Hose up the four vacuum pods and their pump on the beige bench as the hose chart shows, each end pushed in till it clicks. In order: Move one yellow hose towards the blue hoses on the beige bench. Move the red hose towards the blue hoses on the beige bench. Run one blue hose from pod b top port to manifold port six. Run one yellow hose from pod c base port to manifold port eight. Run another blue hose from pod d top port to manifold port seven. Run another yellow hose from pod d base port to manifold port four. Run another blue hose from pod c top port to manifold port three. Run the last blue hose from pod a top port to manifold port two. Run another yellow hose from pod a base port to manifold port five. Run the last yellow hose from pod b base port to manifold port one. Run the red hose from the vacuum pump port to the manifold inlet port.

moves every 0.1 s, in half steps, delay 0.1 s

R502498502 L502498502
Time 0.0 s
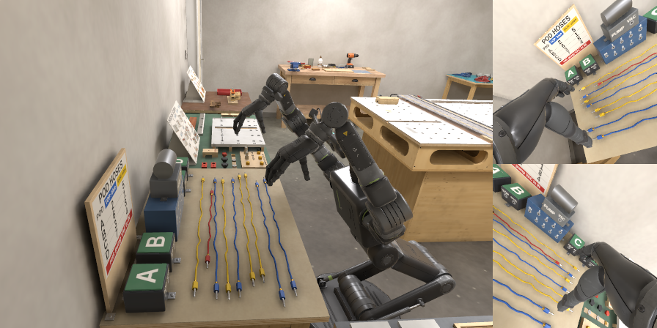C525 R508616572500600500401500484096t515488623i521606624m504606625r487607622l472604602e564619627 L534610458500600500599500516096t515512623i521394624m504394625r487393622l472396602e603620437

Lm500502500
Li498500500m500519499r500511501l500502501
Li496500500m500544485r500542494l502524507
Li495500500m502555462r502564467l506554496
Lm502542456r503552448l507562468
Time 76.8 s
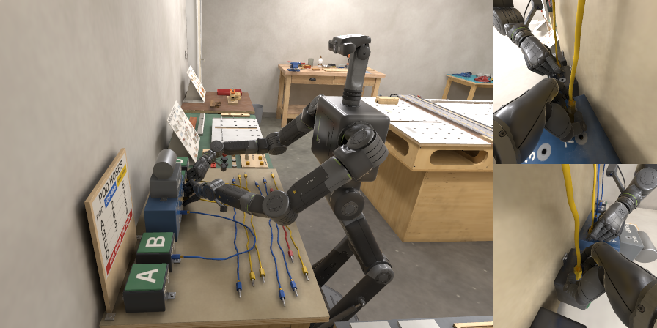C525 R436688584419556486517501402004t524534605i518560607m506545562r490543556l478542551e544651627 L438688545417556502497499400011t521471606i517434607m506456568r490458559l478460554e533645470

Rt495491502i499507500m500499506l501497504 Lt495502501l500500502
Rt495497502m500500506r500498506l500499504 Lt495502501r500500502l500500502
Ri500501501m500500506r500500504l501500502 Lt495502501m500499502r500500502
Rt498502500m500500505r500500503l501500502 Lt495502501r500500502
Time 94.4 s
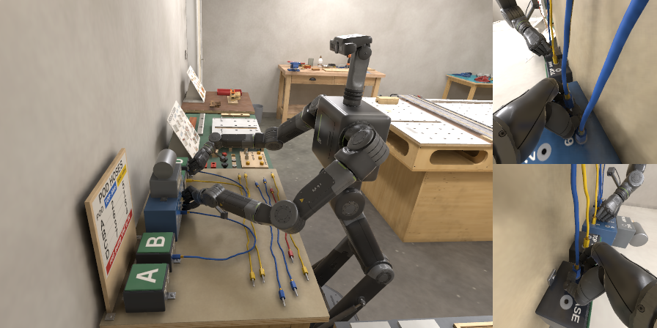C525 R433687609419557485519501402001t525536603i518559607m507545563r490543556l478542551e540646630 L439688532418557500499498400000t524457603i520448605m506455562r490456556l478458551e538649462

Lt498481485i505522484
R482492498t498512495i503485492 L491486493t498482487i505521485r500501501
R490494499500502500500t499502499i500497499 L494490495502500500500t497491493i502510492m500502503r500501502l500501501
R496496500t500499500i500501500 L498494498t495507500i500494499m500501508r500501505l501501504
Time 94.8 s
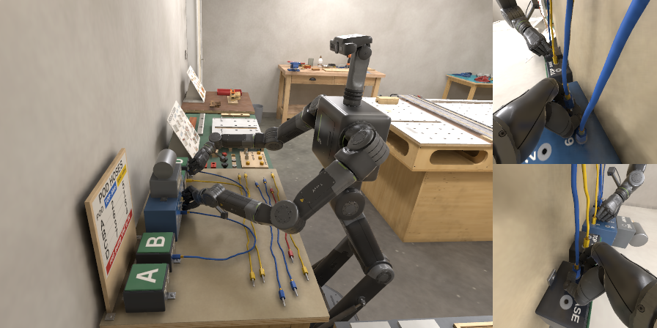C525 R433687609419556485519501402001t526536603i518559607m507545563r490543556l478542551e540646630 L439688531418557499499498400000t523457605i519448607m506455563r490457556l478458551e538649462

R500498498500500498500t500498500 L500496498500500498500t494515502i498486500m500501507r500502509l501503508
R504498496t500497501i500502500 L502496498i498486501m500500506r500502508l501502508
R506500497t500497501i500502500 L502496500t497515504i497488502m500500505r500502507l500501506
Rt497495502i499505500m500499503r500498502l500499502 Lt498514503i498490501m500501503r500500503l500500504
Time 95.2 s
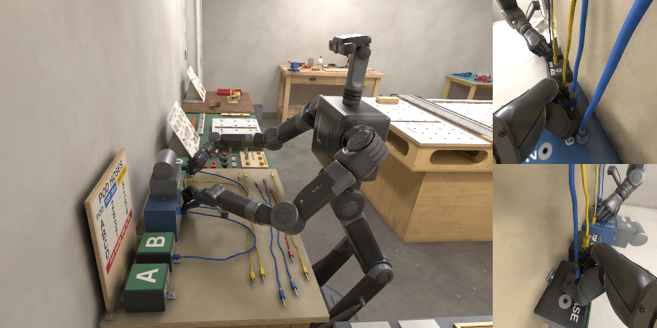C525 R433687608419556485519501402005t526533603i518561607m507545563r490543556l478542551e540646630 L439688532418557500499498400002t518464605i518439607m506456571r490459565l479461559e539649462

R504498498t493494502m500499506r500499504l500499503 Lt498514502i498491501m500500502r500500501
R504496498t493496502r500497504l501498506 L498504496t498513502i499492501m500500501r500500499l500501500
R506494499m500500506r500499506l500500504 Lt497512501l500500499
R508494499t497500501m500500506r500499503l500500502 L502506496t497512501i498492502
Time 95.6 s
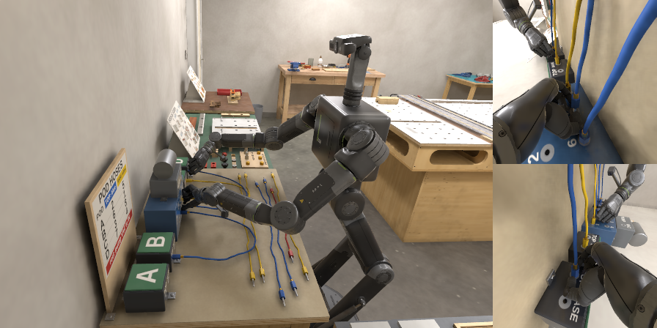C525 R434687609419557485518501402012t520528606i517566607m507544568r490541560l478540555e541646631 L439687532418557500499499400008t519469605i518435606m506457574r490460566l479461561e539649462

R512486499r500500502l500500502 L510506497498498496500l500500499
R518480500r500500502 L520504498499496494500t496512501
R526474501e527498529 L527504497497494492500
R528472501r500500502l501500502 L532504498497494492500t500511501i499493502
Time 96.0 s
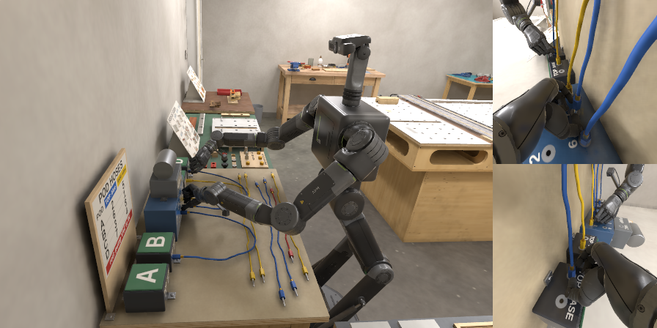C525 R436685609419557486518501402012t518528606i517566607m507544574r490540564l478540558e544647633 L441687533419559500500500400013t515473605i517433607m506457574r490460566l479461560e539650462

R528472499m500500501r500500502 L532504498499494490500t501508500i499495502
R522476499 L530504499501494492500t502503499
R512486499l500499501 L526502499501494492500t504499499i500502500
L526498499503494492500t504499499i501505499
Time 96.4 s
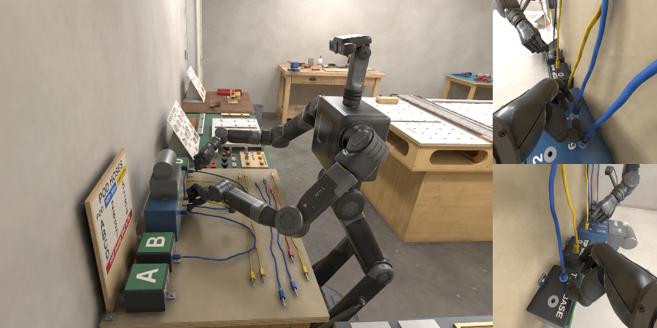C525 R441680609419557486518501402012t518528606i517566607m507544574r490540566l479540559e549646638 L446687533423564496504499400023t514480605i516428609m506457574r490460566l479461560e543653462

L526498499503494492500t504499500i501506499
L522496499503496494500t505500500i501504499
L514496500500498496500
Lt503501500
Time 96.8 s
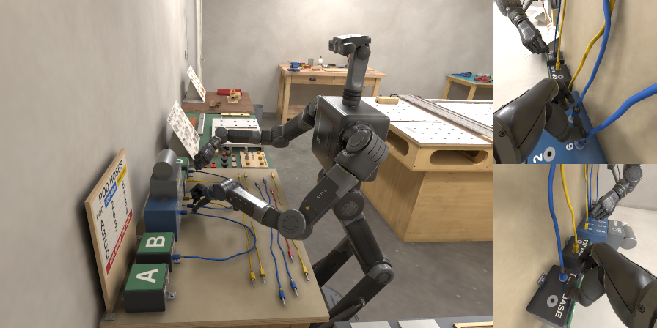C525 R441680609419557485518501402012t518528606i517566607m507544574r490540566l478539560e549646639 L451687533426567495507500400019t518479605i517434608m506457574r490460566l479461560e545655462

hold
hold
L502498498
hold
Lt501500500
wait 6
Lt502500500
hold
hold
Lt501500500
hold
hold
Lt500501500
hold
hold
hold
Lt501500500
hold
hold
L504506498t498500502i500505500
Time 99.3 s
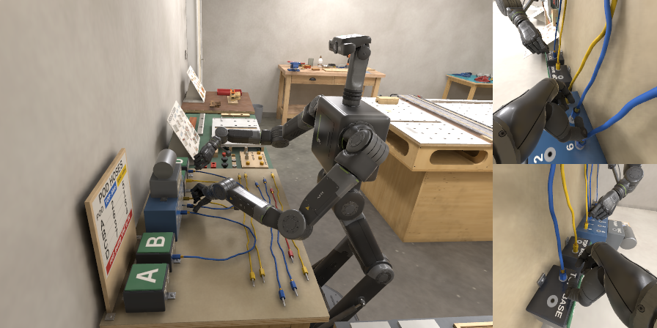C525 R441680609419557485518501402012t518528606i517566607m507544574r490540566l478539560e549646639 L451687533427568494507500400019t520479605i518434608m506457574r490460566l479461560e546655462

L504514496t497498501
L504512496t498497501i501505500
Lt500495500i501505500
L498496498t501495500i501505500
